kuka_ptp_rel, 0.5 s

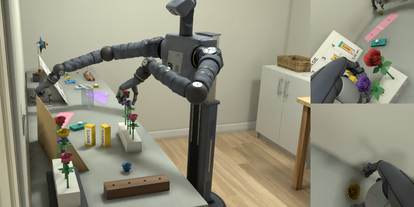R joints 70 58 -84 53 69 -41 31, 651 -570 69, 0 0 -100, 90 -43 0, 73, tips 15 3 124, 24 91 126, 6 91 125, -10 40 66, -22 39 59. L joints 69 38 -72 129 54 -78 46, 430 34 194, 0 0 -100, -76 65 0, 33, tips 15 -22 124, 24 -70 125, 6 -70 125, -10 -41 63, -21 -40 57. Torso joints 707. Base. Camera 1362 1549 732, -56 -77 -29, -81 58 2

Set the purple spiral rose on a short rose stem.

R: GRIP(73.8)
L: PTP_REL {A1 -1.84, A2 0.14, A3 -1.20, A4 -0.38, A5 -2.46, A6 1.36, A7 -0.16}
L: GRIP(19.7)
